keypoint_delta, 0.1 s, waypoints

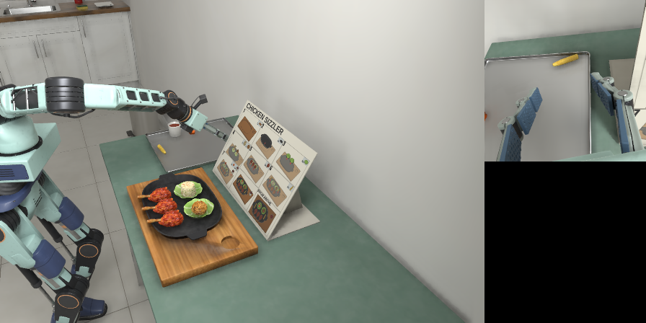R -100 695 1319, 56 67 49, 65 1 -76, 83. Base. Camera 807, 0 53 85, 100 1 0

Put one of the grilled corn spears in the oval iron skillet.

R535514537512497499505495494 B500499500
